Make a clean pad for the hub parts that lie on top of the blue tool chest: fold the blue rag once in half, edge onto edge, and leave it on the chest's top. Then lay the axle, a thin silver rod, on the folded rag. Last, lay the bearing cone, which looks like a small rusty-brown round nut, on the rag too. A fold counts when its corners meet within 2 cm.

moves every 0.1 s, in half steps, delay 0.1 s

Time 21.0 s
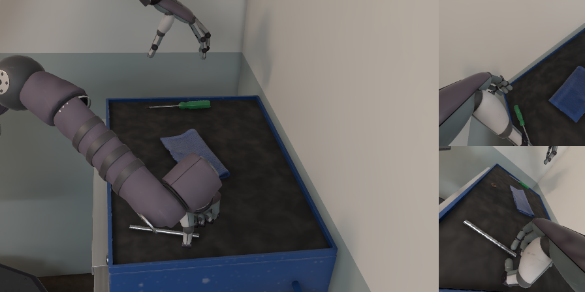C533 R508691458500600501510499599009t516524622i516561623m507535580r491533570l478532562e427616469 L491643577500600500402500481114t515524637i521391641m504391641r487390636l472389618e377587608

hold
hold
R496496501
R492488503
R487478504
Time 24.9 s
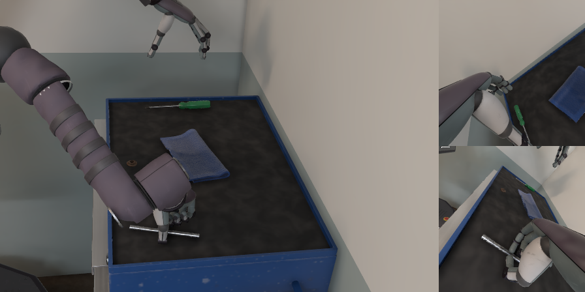C533 R495695463500600501510499599000t517531622i517551623m507534579r491533570l478532562e420604474 L491642577500600500402500481114t515524637i521391641m504391641r487390636l472389618e377587608

Rm500500496
R498498501t500504499i500497499m500500496r500500496l500500497
Rm500500496r500501496l500501497
Rm500500496l500501497
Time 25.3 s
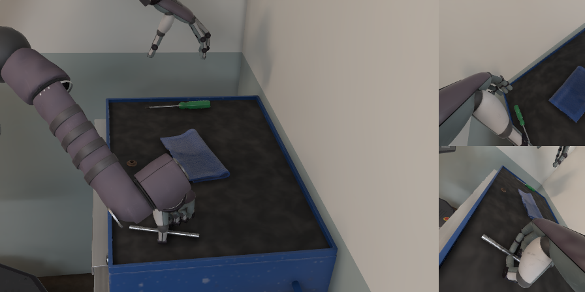C533 R495695463500600501510500599000t516531621i517551622m507535575r491533566l478532559e420604474 L491642577500600500402500481114t515524637i521391641m504391641r487390636l472389618e377587608

Ri501496499m500500496r500501497l500501497
Rm500500496r500501497l500501497
hold
Rt501503499m500501498r499501498l499501498
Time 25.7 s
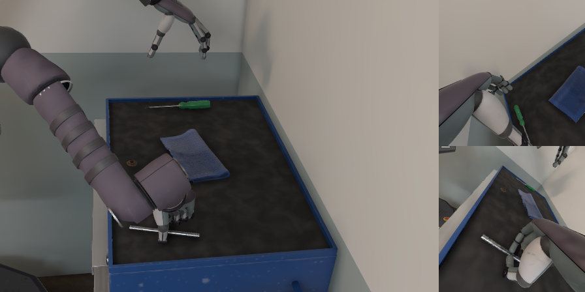C533 R495695463500600501510500599000t516531621i517551623m507535570r491534561l478533555e420604474 L491643577500600500402500481114t515524637i521391641m504391641r487390636l472389618e377587608

R496494501
R496486501m500502499r500501499
R496478501
R498472501
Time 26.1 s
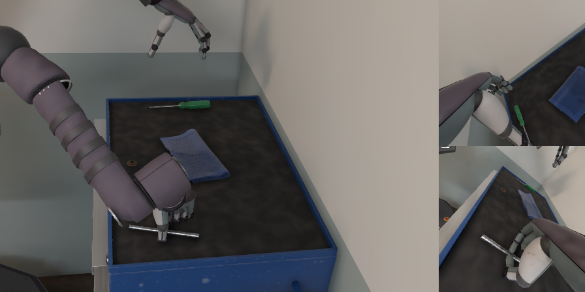C533 R495694463500600501510500599000t517531621i518551623m507536568r491535560l477534554e420604474 L491643577500600500402500481114t515524637i521391641m504391641r487390636l472389618e377587608

R498462501499506498500
R498448501500514500500
R499438511500524500500
R503436528500532500500
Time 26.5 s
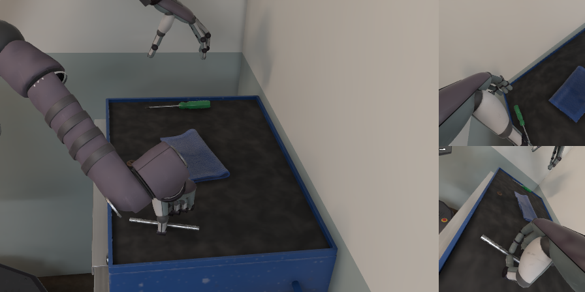C533 R495688462500600500515500599000t517531621i518551623m507537568r491536560l477534554e418601474 L491643577500600500402500481114t515524637i521391641m504391641r487390636l472389618e377587608

R509448558500538500500
R514468586500542500500
R519484607500544500500
R521494619500544500500
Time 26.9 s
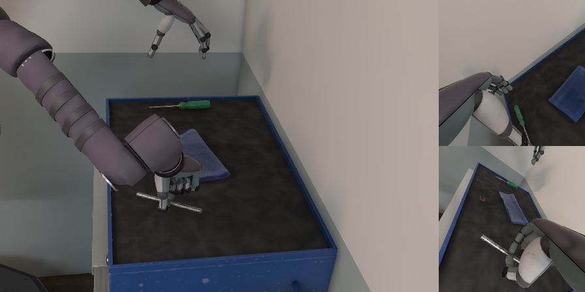C533 R497680472500600501535500594000t517531621i518551623m507537568r491536560l477534554e412595477 L491642577500600500402500481114t515524637i521391641m504391641r487390636l472389618e377587608

R523494623499546498500
R521496626499546498500
R521496626499546498500
R521498626500546500500
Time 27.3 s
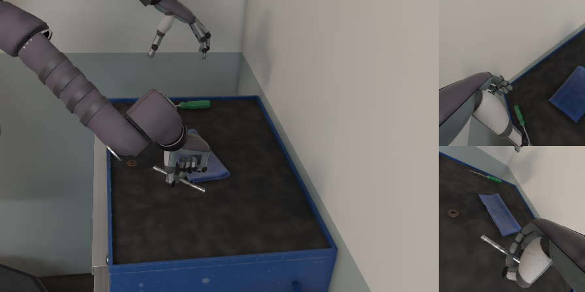C533 R501680492500600500558500581000t517531621i518551623m507537568r491536560l477534554e406589487 L491642577500600500402500481114t515524637i521391641m504391641r487390636l472389618e377587608

R523498625500546500500
R523498625500546500500
R523496623499546498500
R520496622499544498500
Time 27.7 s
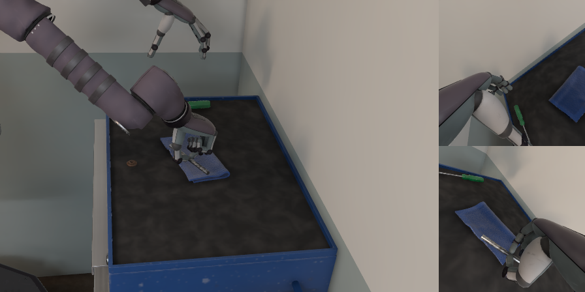C533 R505680513499600500577500563000t517531621i518551623m507537568r491536560l477534554e402588498 L491643577500600500402500481114t515524637i521391641m504391641r487390636l472389618e377587608

R517506606499538498500
R513522582499530498500
R509538552
R505548526500510500500
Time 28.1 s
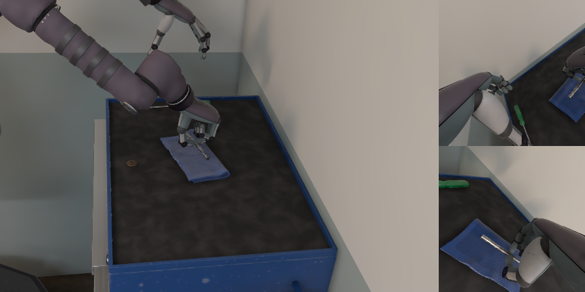C533 R508682529500600500589500546000t517531621i518551623m507537568r491536560l477534554e400590513 L491643577500600500402500481114t515524637i521391641m504391641r487390636l472389618e377587608

R501550508
R498542501
R497528499
hold
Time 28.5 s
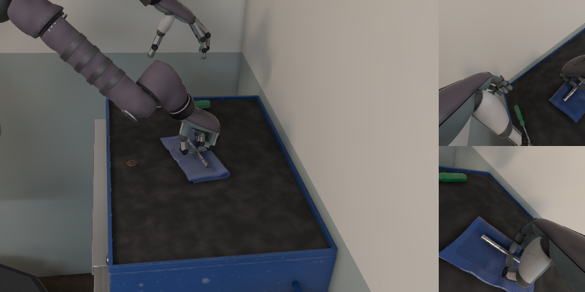C533 R509690531499600500590501543000t517531621i518551623m507537568r491536560l477534554e403593515 L491643577500600500402500481114t515524637i521391641m504391641r487390636l472389618e377587608

hold
hold
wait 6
Ri500498498m500500501
Rt499496501i499505500m500499505r500498504l501499504
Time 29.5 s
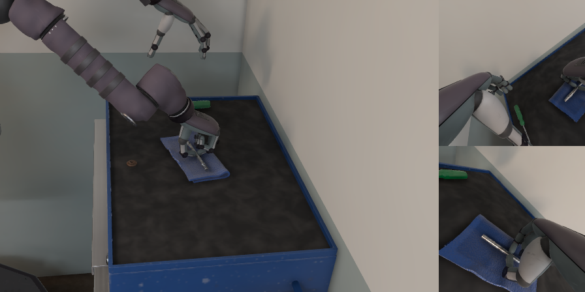C533 R509691531499600500590501543000t517531621i518551623m507537568r491536560l477534554e403594515 L491643577500600500402500481114t515524637i521391641m504391641r487390636l472389618e377587608

Rt498488501i498514500m500499507r500498507l501497507
Rt498486500i498516500m500500506r500499507l501497507
Rt499490500m499499507r500499507l500499505
hold
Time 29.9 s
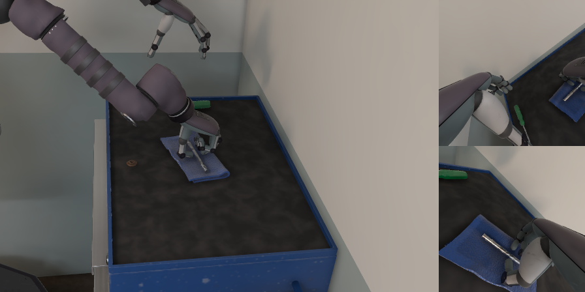C533 R509691531499600500590501543014t516521622i516563623m507536575r491534566l478531560e403594515 L491643577500600500402500481114t515524637i521391641m504391641r487390636l472389618e377587608

hold
Rm500500501
hold
hold
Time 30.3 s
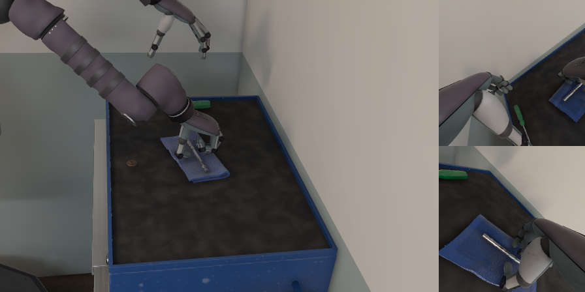C533 R509691531499600500590501543019t515517622i515567622m506535579r491533570l478532562e403594515 L491643577500600500402500481114t515524637i521391641m504391641r487390636l472389618e377587608

hold
hold
hold
R497486499499494498500
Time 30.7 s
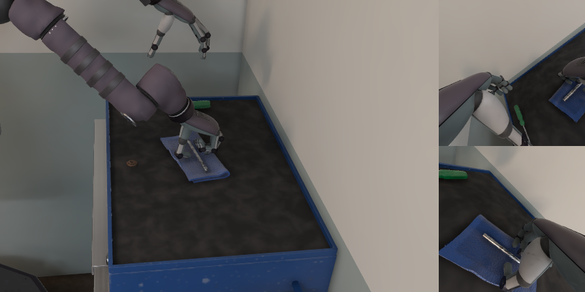C533 R509691531499600500590501543020t515517622i515567622m506535580r491533570l478532562e403594515 L491643577500600500402500481114t515524637i521391641m504391641r487390636l472389618e377587608

R497472497499488498500
R490452497502476499500t500500499
R479440494502468499500
R461440492500460500500
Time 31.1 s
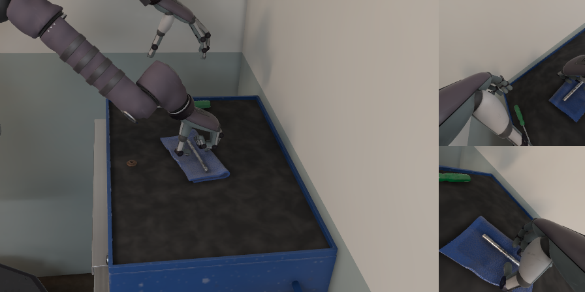C533 R508688531500600500587500549020t515517622i515567622m506535580r491533570l478532562e403592513 L491643577500600500402500481114t515524637i521391641m504391641r487390636l472389618e377587608

R443450488500456500500
R421466485500454500500
R406482479501452502500
R396490480501452502500
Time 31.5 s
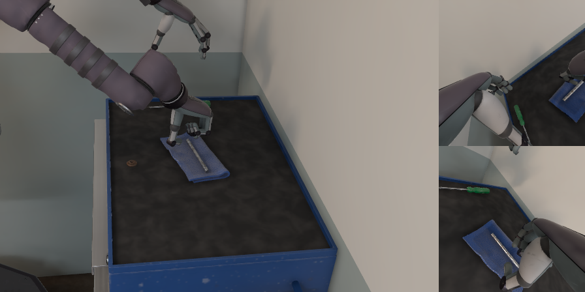C533 R501679529501600500574500568019t515517621i515567622m506535580r491533570l478532562e398587506 L491643577500600500402500481114t515524637i521391641m504391641r487390636l472389618e377587608

R394494479501452502500
R394498479500454500500
R400502479500454500500
R414512483500458500500
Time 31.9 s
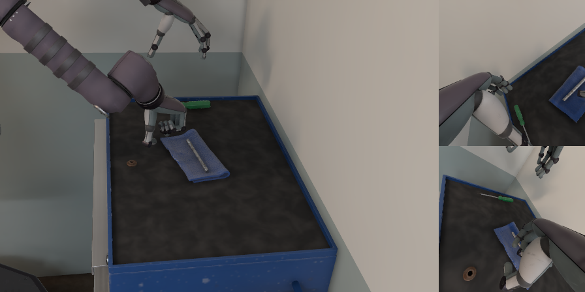C533 R484678526500600500553500585019t515517621i515567622m506535580r491533570l478532562e391580494 L491643577500600500402500481114t515524637i521391641m504391641r487390636l472389618e377587608

R430524486501464502500
R448542490
R464554493
R478558497
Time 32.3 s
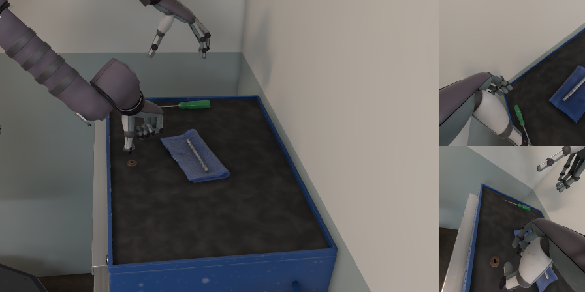C533 R472682523501600500534499594019t515517621i515567622m506535580r491533570l478532562e387579487 L491643577500600500402500481114t515524637i521391641m504391641r487390636l472389618e377587608

R487554498498498501500
R493536498
hold
hold
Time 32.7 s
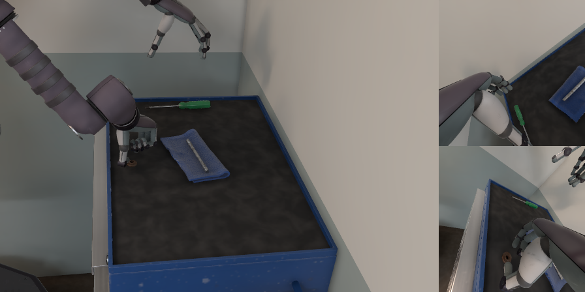C533 R469690523500600500532500595019t515517621i515567622m506535580r491533570l478532562e390580488 L491643577500600500402500481114t515524637i521391641m504391641r487390636l472389618e377587608

hold
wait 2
R498500501
R499502503
R499506503
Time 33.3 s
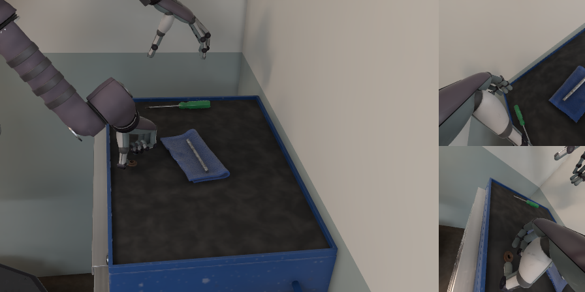C533 R469692523500600500532500595019t515517621i515567622m506535580r491533570l478532562e391580489 L491643577500600500402500481114t515524637i521391641m504391641r487390636l472389618e377587608

R499508503
R498510501
R498510501
R498508501
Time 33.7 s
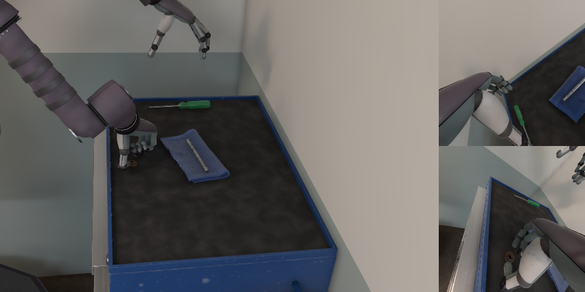C533 R469693523500600500532500595019t515517621i515567622m506535580r491533570l478532562e391581489 L491643577500600500402500481114t515524637i521391641m504391641r487390636l472389618e377587608

hold
hold
R497500499
hold
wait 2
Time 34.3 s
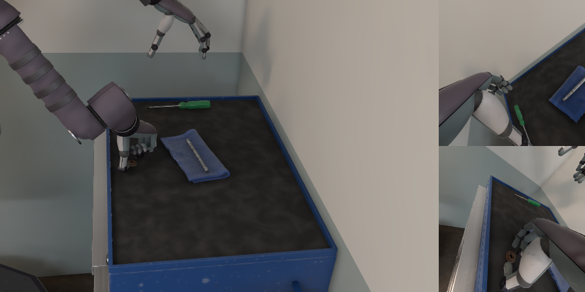C533 R469694523500600500532500595019t515517621i515567622m506535580r491533570l478532562e392581489 L491643577500600500402500481114t515524637i521391641m504391641r487390636l472389618e377587608

R498498501t500504500i500495500
hold
Ri500495500
Ri501495500
Rt500502500i500495500
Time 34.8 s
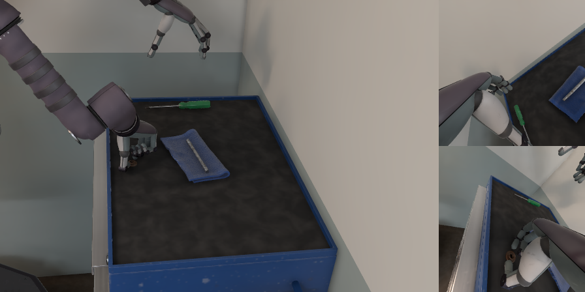C533 R469694523500600500532500595014t515520621i516563623m506535580r491533570l478532562e392581489 L491643577500600500402500481114t515524637i521391641m504391641r487390636l472389618e377587608

Rt501502500i501495500
Rt501503500i501495500
Rt501504500i501495500
Rt499500500i500499499
Rt500502499i500497498m500500498r500500498l500500499
